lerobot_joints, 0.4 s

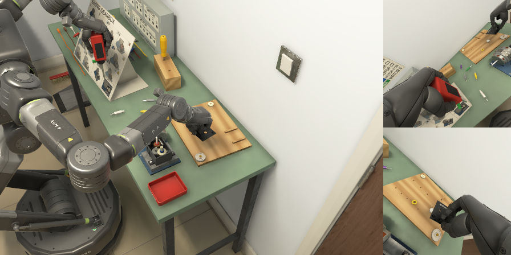R joints 67 78 -70 104 68 -49 24, 500 -403 126, 6 1 -100, 99 12 6, 3, tips 15 36 124, 24 54 126, 6 55 125, -10 42 56, -22 42 51. L joints 117 21 -85 132 80 -92 101, 321 0 284, 0 1 -100, -98 17 0, 36, tips 15 -20 124, 21 -70 125, 4 -71 125, -13 -68 121, -27 -67 109. Torso joints 287. Base. Camera 47 -1082 992, 37 58 -72, 86 -51 3
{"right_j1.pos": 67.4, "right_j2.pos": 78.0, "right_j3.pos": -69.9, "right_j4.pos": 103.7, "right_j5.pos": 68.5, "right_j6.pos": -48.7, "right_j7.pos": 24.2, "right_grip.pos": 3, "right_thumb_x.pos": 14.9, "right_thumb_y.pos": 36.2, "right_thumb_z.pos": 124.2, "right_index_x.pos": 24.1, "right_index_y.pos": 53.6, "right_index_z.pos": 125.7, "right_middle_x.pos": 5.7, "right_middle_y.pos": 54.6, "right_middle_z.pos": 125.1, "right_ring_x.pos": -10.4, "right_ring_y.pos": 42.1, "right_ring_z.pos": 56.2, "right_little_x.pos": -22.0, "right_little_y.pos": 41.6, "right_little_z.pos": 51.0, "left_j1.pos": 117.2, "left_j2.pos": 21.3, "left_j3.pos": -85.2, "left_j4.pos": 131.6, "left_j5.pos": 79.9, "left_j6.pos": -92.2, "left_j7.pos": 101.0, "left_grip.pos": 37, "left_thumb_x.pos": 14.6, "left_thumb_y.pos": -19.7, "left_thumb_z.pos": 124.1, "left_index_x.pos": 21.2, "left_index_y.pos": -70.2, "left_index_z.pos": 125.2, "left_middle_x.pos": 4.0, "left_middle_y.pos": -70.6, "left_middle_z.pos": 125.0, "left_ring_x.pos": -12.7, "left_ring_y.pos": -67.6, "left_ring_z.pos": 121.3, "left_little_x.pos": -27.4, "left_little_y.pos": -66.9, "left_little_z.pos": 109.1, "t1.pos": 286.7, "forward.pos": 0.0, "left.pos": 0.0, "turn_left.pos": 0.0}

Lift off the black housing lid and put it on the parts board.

{"right_j1.pos": 71.6, "right_j2.pos": 62.1, "right_j3.pos": -69.8, "right_j4.pos": 76.2, "right_j5.pos": 82.4, "right_j6.pos": -48.5, "right_j7.pos": -4.1, "right_grip.pos": 0, "right_thumb_x.pos": 15.9, "right_thumb_y.pos": 44.6, "right_thumb_z.pos": 121.7, "right_index_x.pos": 22.8, "right_index_y.pos": 48.6, "right_index_z.pos": 123.8, "right_middle_x.pos": 5.5, "right_middle_y.pos": 50.6, "right_middle_z.pos": 123.3, "right_ring_x.pos": -10.6, "right_ring_y.pos": 42.3, "right_ring_z.pos": 56.1, "right_little_x.pos": -21.3, "right_little_y.pos": 40.8, "right_little_z.pos": 51.7, "left_j1.pos": 117.2, "left_j2.pos": 21.3, "left_j3.pos": -85.2, "left_j4.pos": 131.6, "left_j5.pos": 79.9, "left_j6.pos": -92.1, "left_j7.pos": 100.9, "left_grip.pos": 21, "left_thumb_x.pos": 15.9, "left_thumb_y.pos": -57.8, "left_thumb_z.pos": 110.2, "left_index_x.pos": 20.6, "left_index_y.pos": -49.2, "left_index_z.pos": 119.2, "left_middle_x.pos": 4.4, "left_middle_y.pos": -57.8, "left_middle_z.pos": 120.2, "left_ring_x.pos": -11.8, "left_ring_y.pos": -61.8, "left_ring_z.pos": 119.5, "left_little_x.pos": -27.3, "left_little_y.pos": -66.8, "left_little_z.pos": 109.1, "t1.pos": 287.3, "forward.pos": 0.0, "left.pos": 0.1, "turn_left.pos": 0.0}
